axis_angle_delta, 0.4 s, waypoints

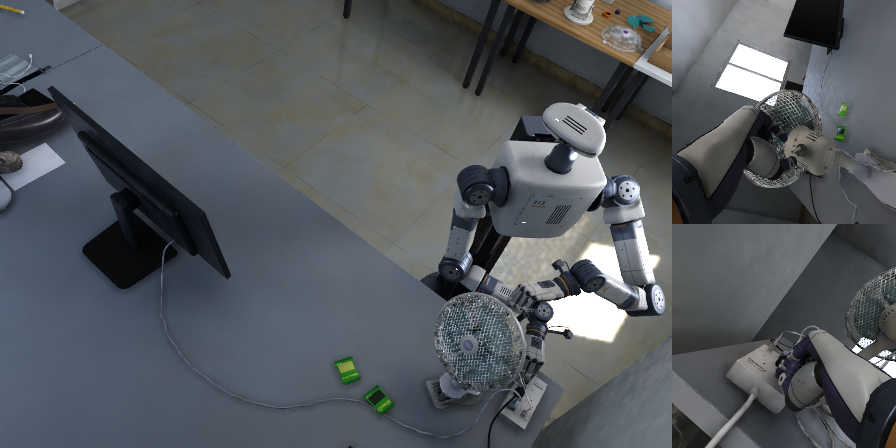R 510 -4 41, 64 -26 -72, 66 -28 69, 0, tips 21 45 80, 17 49 125, 6 43 74, -10 40 67, -22 39 60. L 440 -145 353, 49 -44 -75, 18 89 -41, 15, tips 15 -26 125, 15 -68 125, 6 -44 72, -10 -40 65, -22 -39 59. Base. Camera 1133 -794 1688, -59 9 -80, 2 100 10

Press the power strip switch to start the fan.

right position: -1.7 0.9 3.8; rotation: -0.12 0.99 -0.10 0.4; thumb: 0.1 0.0 0.0; index: 0.0 -0.1 -0.1; middle: 0.0 0.0 0.0; ring: 0.0 0.0 0.0; little: 0.0 0.0 0.0
left position: -2.7 4.0 0.4; rotation: 0.26 -0.43 -0.86 18.7; gripper: 1.5; thumb: 0.0 0.0 -0.1; index: -0.1 0.0 0.0; middle: 0.0 0.0 0.2; ring: 0.0 0.0 0.0; little: 0.1 0.0 0.0
base: 0.0 0.0 0.0
